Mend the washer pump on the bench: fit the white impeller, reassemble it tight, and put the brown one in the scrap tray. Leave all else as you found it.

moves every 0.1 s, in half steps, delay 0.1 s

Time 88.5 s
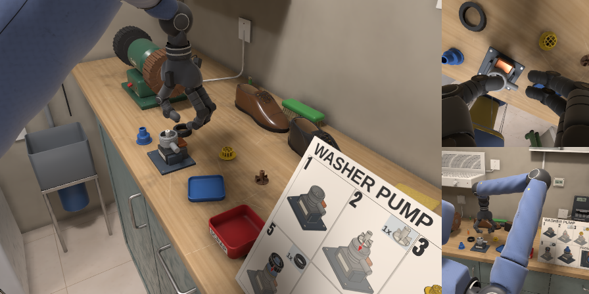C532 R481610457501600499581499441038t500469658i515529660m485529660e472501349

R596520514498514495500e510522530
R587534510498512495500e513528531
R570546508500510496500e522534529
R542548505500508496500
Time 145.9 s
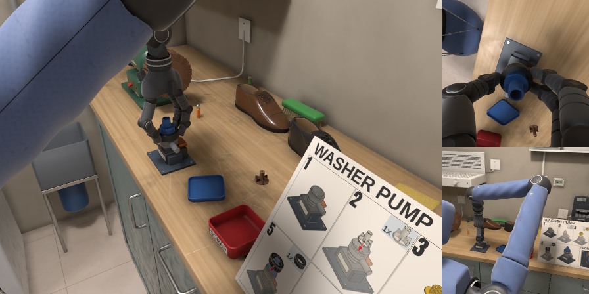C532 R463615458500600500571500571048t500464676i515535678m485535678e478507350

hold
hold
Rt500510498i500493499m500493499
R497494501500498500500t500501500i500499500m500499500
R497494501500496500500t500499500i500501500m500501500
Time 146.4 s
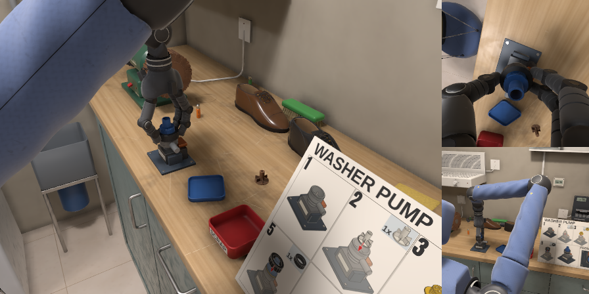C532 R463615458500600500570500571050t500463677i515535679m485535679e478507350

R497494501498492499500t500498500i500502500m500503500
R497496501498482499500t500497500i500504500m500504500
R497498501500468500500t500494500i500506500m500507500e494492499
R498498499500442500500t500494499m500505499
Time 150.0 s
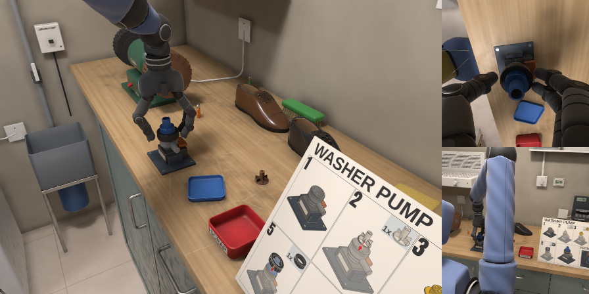C532 R463615458500600500594500534064t500456677i515542678m485543678e424471362

hold
hold
Rt500507500i500494500m500494500
Rt500502500i500499500m500499500
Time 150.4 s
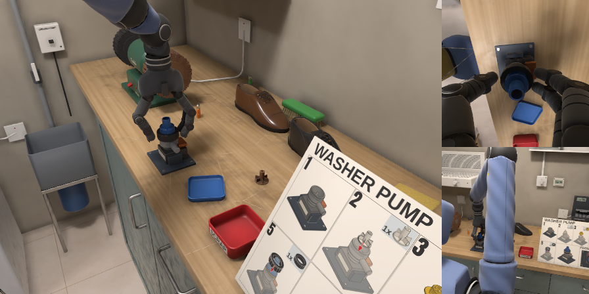C532 R462615458500600500594500534062t500457677i515542678m485542678e424471362

Rt500509498i500494499m500494499
Rt500505500i500495500m500495500
Rt500505500
Rt500498501i500501501m500496501
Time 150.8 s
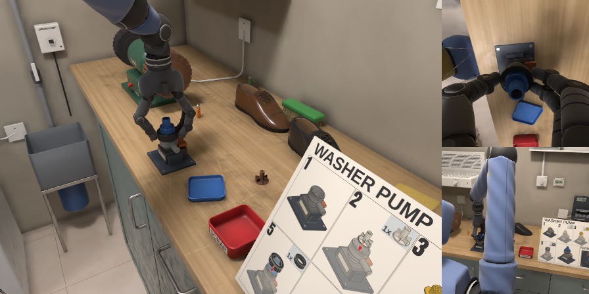C532 R463615458500600500594500534052t500462677i515537678m485536678e424471362

Rt500508498i500495499m500495499
Rt500517495i500488497m500488497
Rt500526491i500482495m500483495
Rt500524493i500483496
R497496501500506500500t500524493i500482496m500482496e514506498
R497494501500518500500e535512488
R496494503500538500500t500523493e570524477
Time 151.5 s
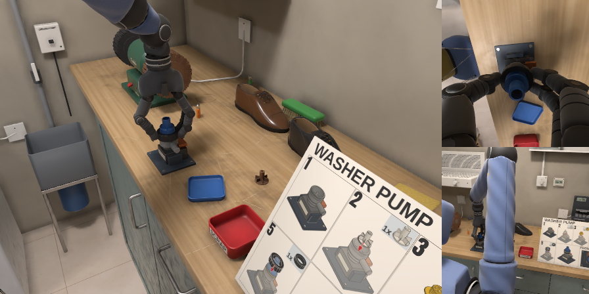C532 R462615458500600500595500531048t500465676i515535677m485535678e427472360

R498496504500568500500t500522493i500483496e617548462
R498496504500588500500e633564461
R499494502500594500500t500521494m500483496
R496494503498596499500i500485497m500484496
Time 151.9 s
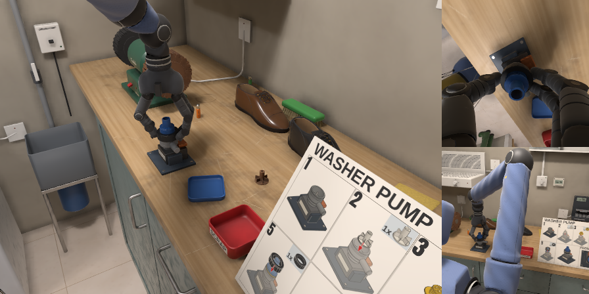C532 R462615458500600500598500479048t500465676i515535677m485535678e449482353

R496496503498596499500m500485496
R496496503500596500500t500520494
R497496501500596500500m500485496
R497496501500584500500i500486497
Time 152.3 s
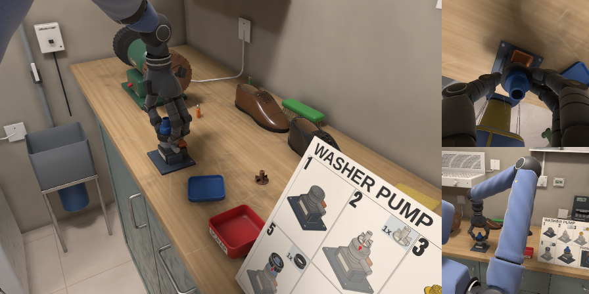C532 R463615458500600500559500419048t500465676i515535678m485535678e458488352

R497496501498558499500t500519495
R497496501498536499500m500486497
R497494501500528500500
R498494499500526500500
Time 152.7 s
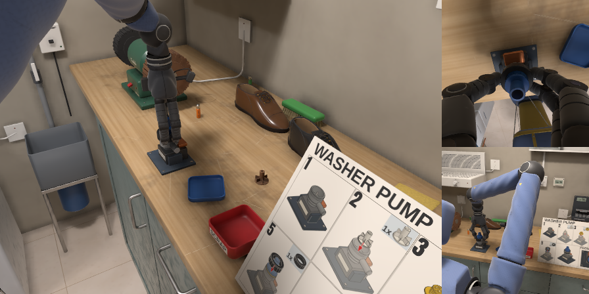C532 R463615459500600500522500402048t500465676i515536678m485536678e462492351

R498496499500524500500e506504501
R496496500500526500500t500518494i500488497
R496496500500526500500t500518495m500487497
R497496501500526500500
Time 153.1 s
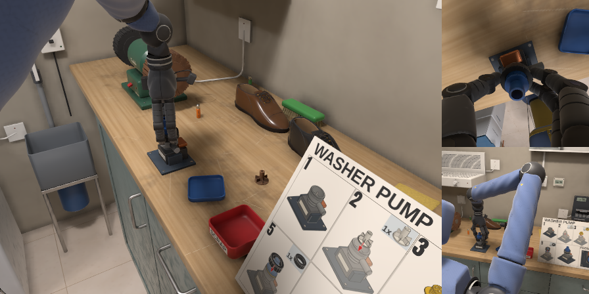C532 R463615459500600500502500400048t500465676i515535678m485535678e464493351

R497494501500526500500
R496494500498524499500
R496496500499518497500
R497496501501514498500
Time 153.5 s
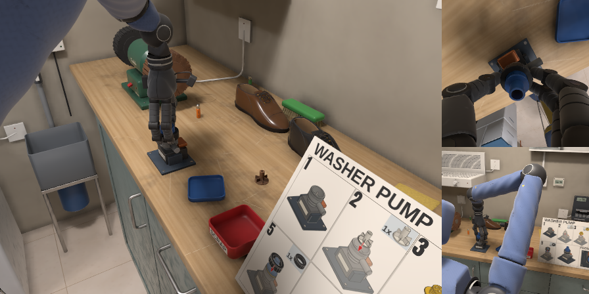C532 R463615459500600500486500401048t500465676i515535678m485535678e465494351

R497498501500500500500
hold
hold
hold
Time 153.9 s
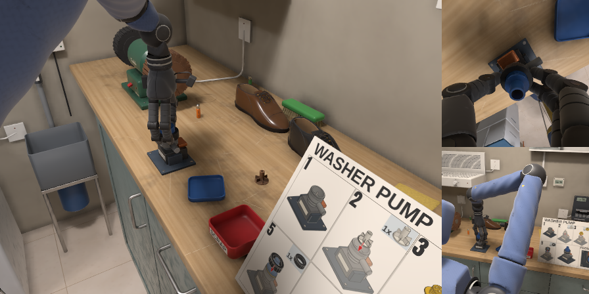C532 R463615459500600500485500401048t500465676i515535678m485535678e465494351

hold
Rt500516496i500489498
Rt500508498i500495499m500494499
Rt500499500i500501500m500501500
Rt500498500i500502500m500502500
Rt500497500i500503500m500503500
Rt500497500i500504500m500503500
Rt500497500m500503500
Rt500497500i500502500
hold
R496484500
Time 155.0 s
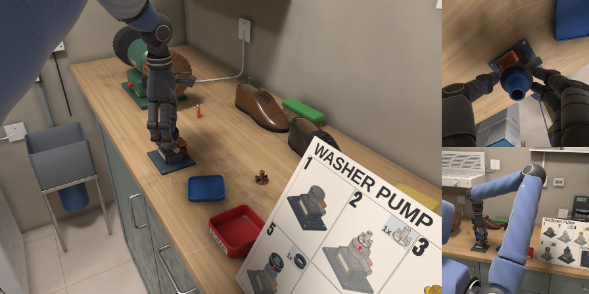C532 R463615459500600500485500401058t500459677i515540678m485540678e465494351

R496464500t500499500
R498436499
R500414500499498497500
R517420493497492492500e450456493
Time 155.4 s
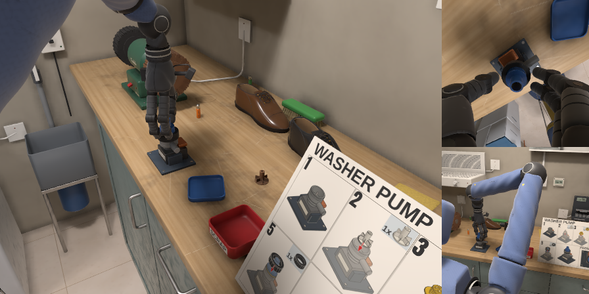C532 R463605458500600500485500401060t500458677i515540678m485540678e460489348

R543446481495484484500e445456499
R560474474493476479500
R564494469492474476500
R567502469492472476500
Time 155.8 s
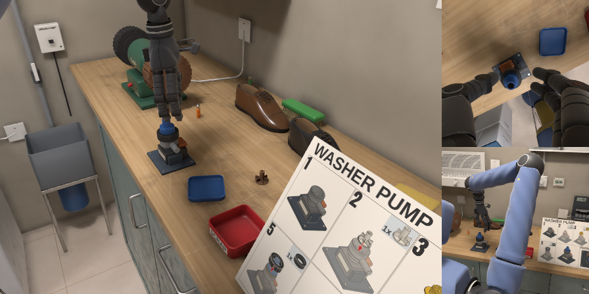C532 R473595454513599497498498400060t500458677i515540678m485540678e450481347

R565504468491472473500e497498496
R565504468491474473500e509506491
R567506469493474474500e513506487
R565506468493472474500e526512479
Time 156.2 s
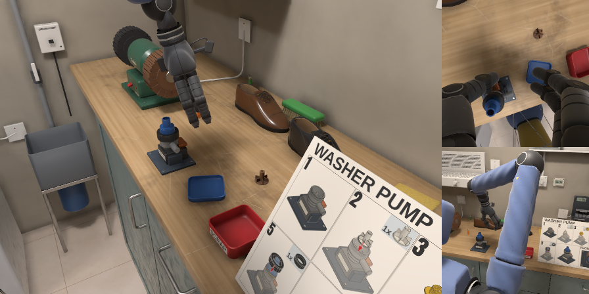C532 R489597447531595496517491402060t500458677i515540678m485540678e450480344

R565506468491472473500e525512477
R566506466491474473500
R565506468493474474500e515506474
R563512469493472474500e543524463
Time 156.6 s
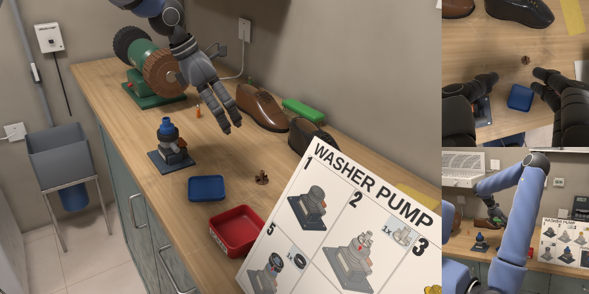C532 R505598440548588499534481408060t500458677i515540678m485540678e454482339

R566520466494472472500e548530461
R564540469495474475500
R554556473495478478500e559548476
R536562482495484484500e570560486
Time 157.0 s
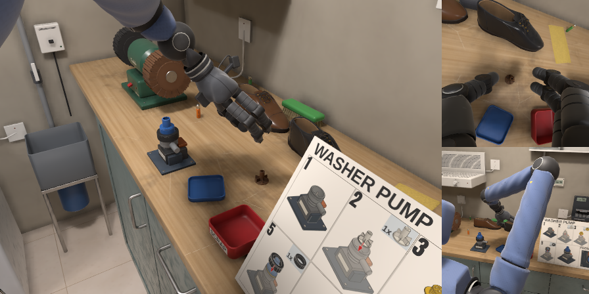C532 R520604434562578506547469417060t500458677i515540678m485540678e464489332

R516560490497492492500
R503538499
R496514500
hold
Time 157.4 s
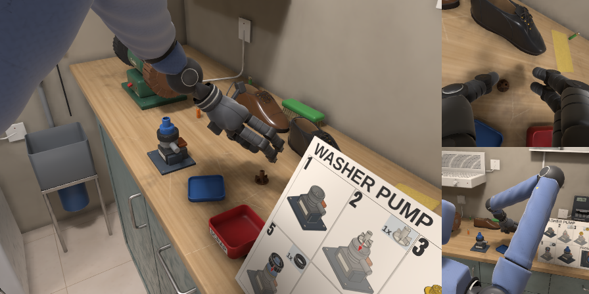C532 R524615432566575509550465420060t500458677i515540678m485540678e471495332

hold
hold
hold
R496518503t500505500i500495500m500495500
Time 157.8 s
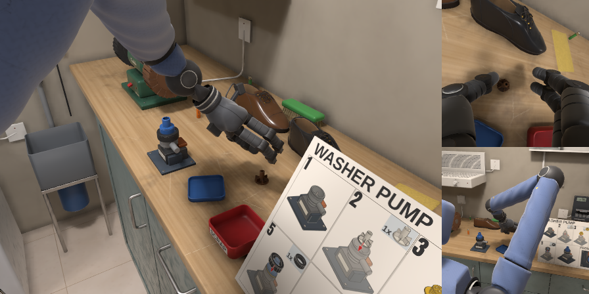C532 R524615432566575509550466420060t500458677i515540678m485540678e471495332

R496538503t500512500i500488500m500488500
R498550504t500512500i500488500m500488500
R498548504t500512500i500488500m500488500e537540512
R496538503501498498500t500504500i500497500m500497500e541546503
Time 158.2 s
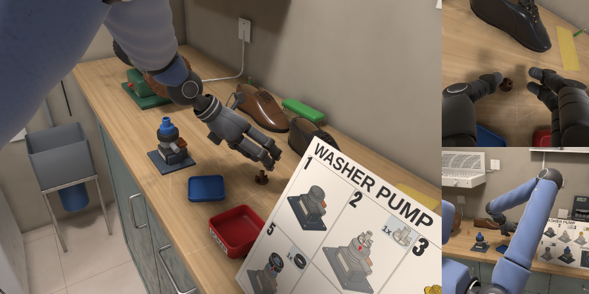C532 R524623432566575508550465420038t500469677i515530678m485530678e476501336

R497526501t500506498i500495499m500495499e535540497
R496512500t500503500i500497500m500497500e521524497
R495502502500500500500t500504500i500495500m500495500
Rm500496500
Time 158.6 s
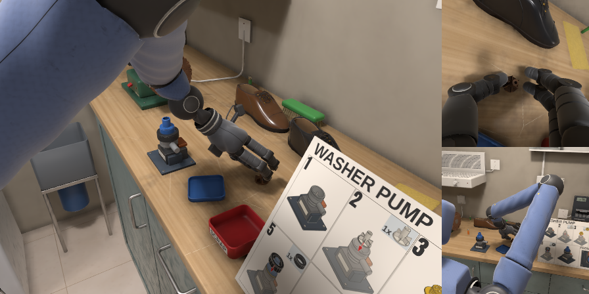C532 R524629432566575509550466421026t500476676i515524678m485524678e480505336

R497498501t500505499i500496499m500496499
Rt500502500i500497500m500497500
Rt500504500i500496500m500496500
Rt500503501
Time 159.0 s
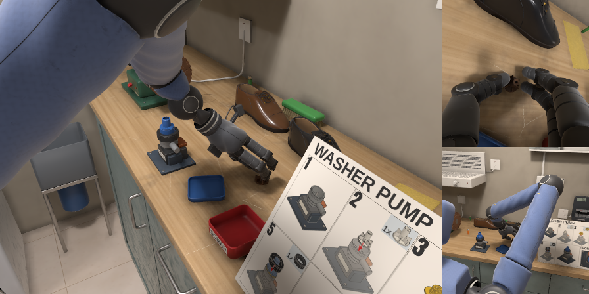C532 R524629432566575509550466421019t500479676i515520678m485520678e480505336

Rt500503500i500496500m500496500
Rt500504500i500496500m500496500
Rt500504500i500496500m500496500
Rt500504500i500496500m500496500
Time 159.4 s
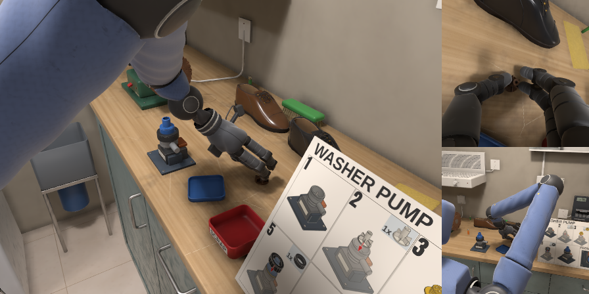C532 R523629432566575509550466421010t500483676i515516678m485516678e480505336

Rt500504500i500496500m500496500
Rt500499500i500496500m500501500
Rt500499500i500496500m500501500
Ri500496500
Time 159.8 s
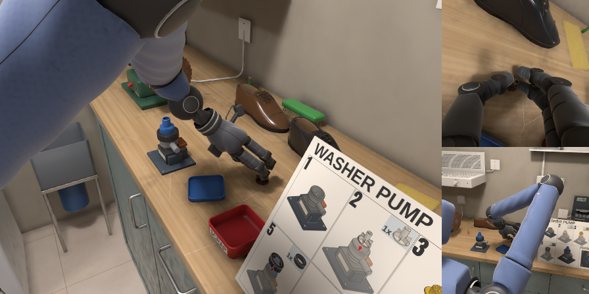C532 R523629432566575509550466421005t500485677i515511678m485515678e480505336

Rt500501500i500501500m500499500
Rt500504499i500499499m500497499
Rt500507497i500497498m500494498
R497494501t500508497i500495498m500493498
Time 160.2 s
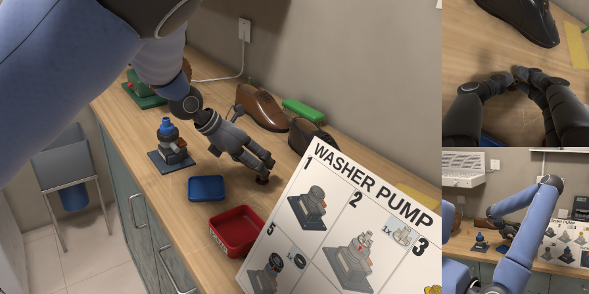C532 R523629432566575509550466421003t500486676i515510677m485514678e480505336

R497482501
R497468501t500505498
R496446498m500492497
R496428494500504500500
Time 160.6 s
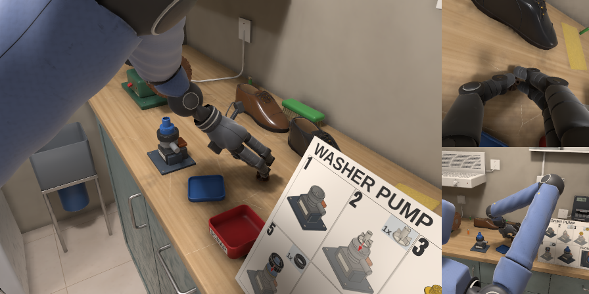C532 R523625432566575509550466421000t500488675i515505676m485514678e478503333

R487424471500512500500e471464472
R480436445499522502500e467464472
R476460423499530502500e456456485
R473486411499536502500e450452497
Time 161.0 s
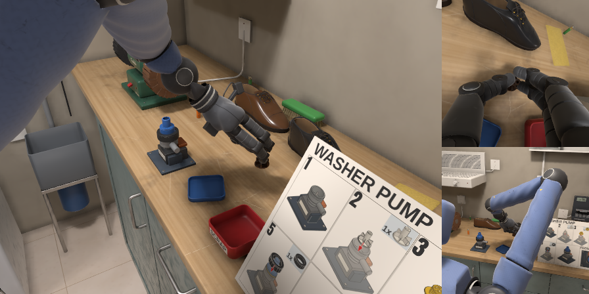C532 R521610424566575502541466415000t500488675i515505676m485514678e470494327

R469496409499538502500e458460499
R469498409499538502500e452458503
R471498405499538502500e456464498
R470498407498538504500e477480488
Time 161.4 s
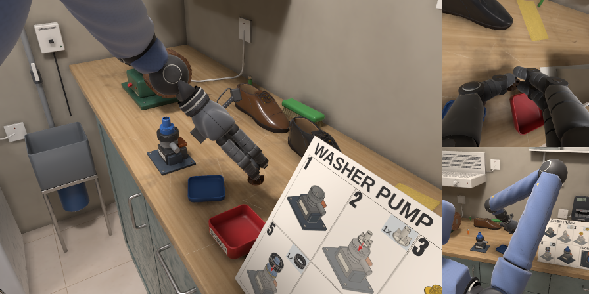C532 R515610403563576485518467407000t500488675i515505676m485514678e459484326

R473510411498536504500
R477522421498532504500e493494501
R482534446497522501500e484490523
R489536477497512501500e494498530
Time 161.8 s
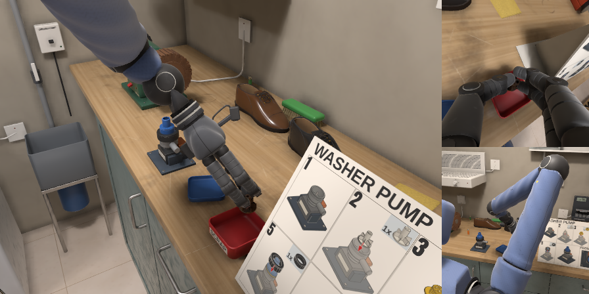C532 R511613384557577471496468405000t500488675i515505676m485514678e456482325

R494524495
hold
R496498498
hold
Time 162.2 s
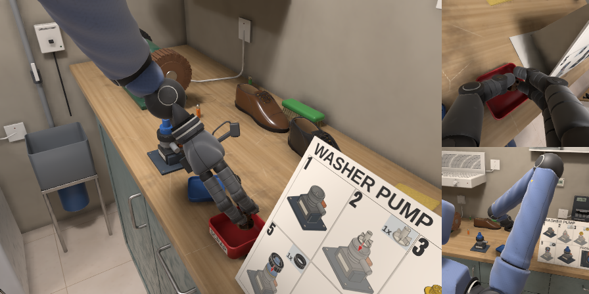C532 R510618383555577468493467406000t500488675i515505676m485514678e456482327

hold
hold
R498514499
R497528496
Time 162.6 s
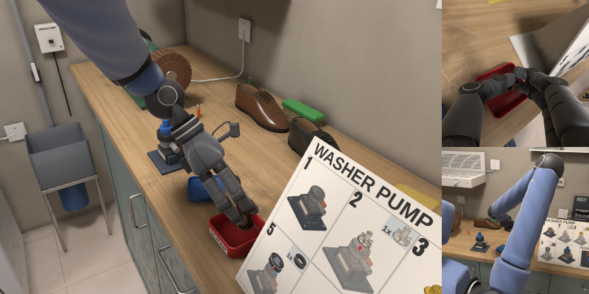C532 R510618383555577469493467406000t500488675i515505676m485514678e457483328

R497534496
R497530496
R496524498
R495520497
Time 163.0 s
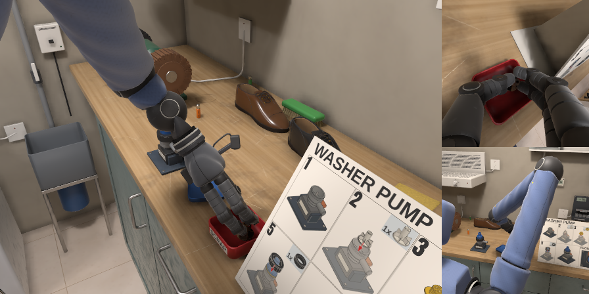C532 R510625382555577468493466406000t500488675i515505676m485514678e461486330

R496510498
hold
hold
Rt500504499m500491497
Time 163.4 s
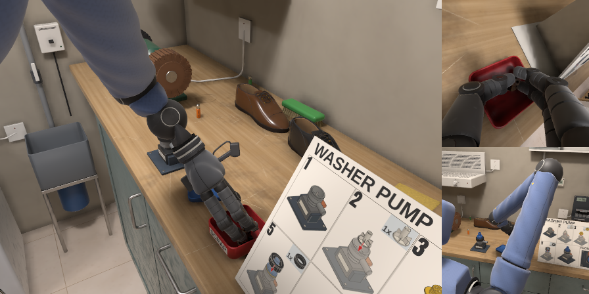C532 R510628381555577468493467406000t500488675i515505676m485514678e462487330

hold
Rt500502499m500496498
Rt500501499m500501500
Rt500499499i500502500m500502500
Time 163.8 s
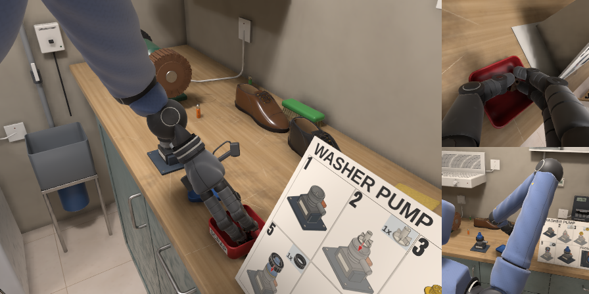C532 R510628381555577468493467406000t500487676i515505676m485514678e462487330

Rt500498500i500503500m500503500
Rt500496500i500505500m500504500
hold
Ri500506501m500502500
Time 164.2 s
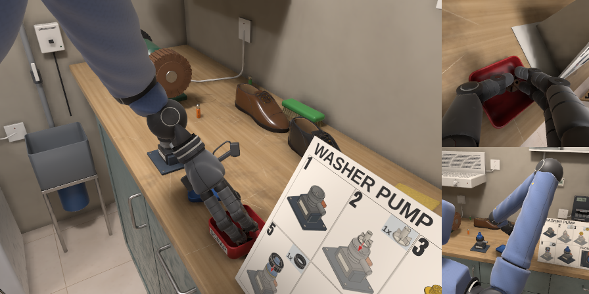C532 R510628381555577468493467406008t500484676i515509676m485518678e462487330

Rt500498501i500507502m500499500
R497492501t500498501i500506502m500499500
R497484501i500505502
R497474501i500503501
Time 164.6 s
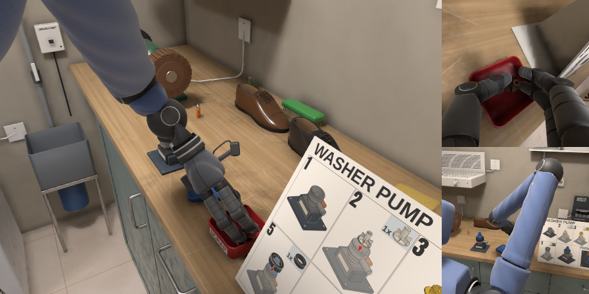C532 R510627381555577468493467406013t500482677i515516678m485518678e462486330

R497464501t500499500e483484485
R497454501e477480479
R496442503e475478474
R497442501e475480474
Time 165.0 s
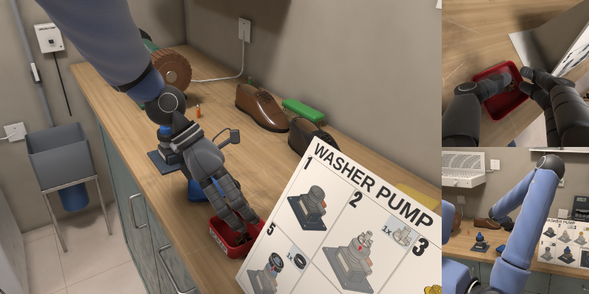C532 R510617381555577469493467406014t500481677i515518678m485518678e456482325

R497450501e481484479
R499468502e488490487
R499484502e497496496
hold
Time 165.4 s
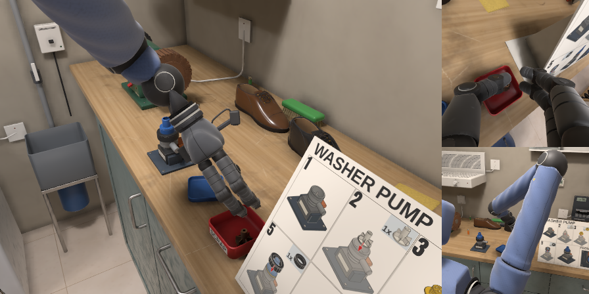C532 R510610381555577469493467406015t500481677i515518678m485518678e453479322

hold
hold
R496486500504504496500t500492500i500508500m500508500
R496474500510510494500t500483500i500517500m500516500
